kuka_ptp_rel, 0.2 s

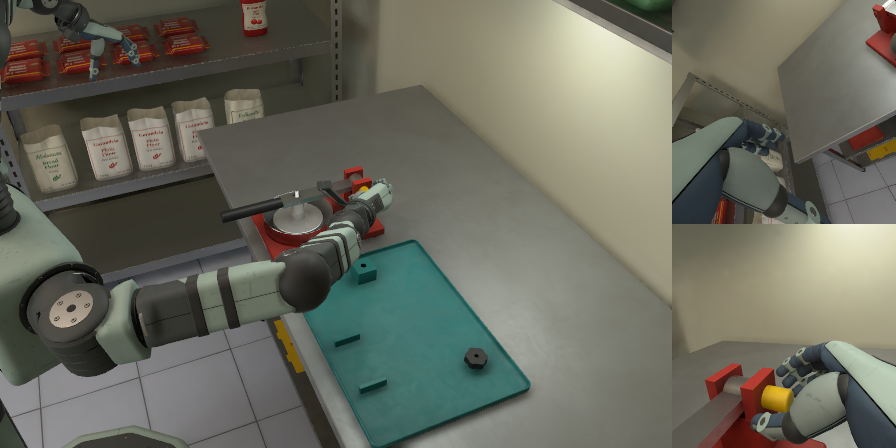R joints 102 35 52 80 -9 15 -10, 714 -117 105, 41 76 -50, 91 -34 23, 42, tips 12 12 105, 18 69 105, 4 65 105, -10 63 102. L joints 168 -14 -59 106 -61 -33 1, 429 342 321, 0 0 -100, -100 0 0, 81, tips 13 10 103, 18 -89 104, 3 -89 105, -11 -90 102. Torso joints 598. Base. Camera -76 -874 915, 53 57 -64, 73 -68 -1

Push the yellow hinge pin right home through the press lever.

R: PTP_REL {A1 0.05, A2 0.10, A3 -0.01, A4 0.14, A5 -0.03, A6 0.04, A7 -0.04}
R: GRIP(61.7)
R: SET_thumb({thumb_x 0.0, thumb_y -6.0, thumb_z 0.0})
R: SET_index({index_x -0.2, index_y 2.9, index_z -0.1})
R: SET_middle({middle_x 0.0, middle_y 7.1, middle_z 0.1})
R: SET_ring({ring_x 0.0, ring_y 8.8, ring_z 0.1})
L: PTP_REL {A1 0.09, A2 -0.10, A3 -0.03, A4 0.09, A5 -0.03, A6 -0.02, A7 -0.01}
SET_base({forward 0.0, left 0.4, turn_left 0.04})
